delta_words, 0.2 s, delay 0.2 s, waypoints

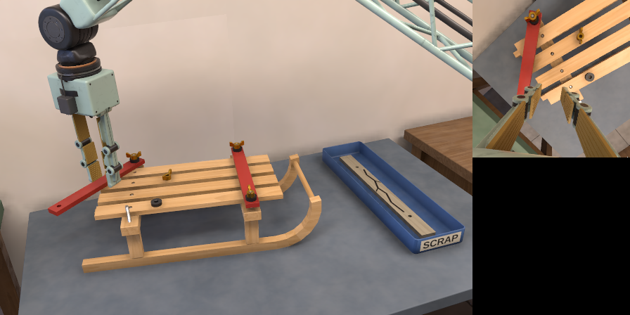R -337 536 963, 2 100 0, 86 -2 -51, 48. Base. Camera 764, -3 47 88, 100 5 0

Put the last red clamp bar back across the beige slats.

R left 80 down 6 away 8 tipaway 1 cw 2 tipleft 1 B500500500
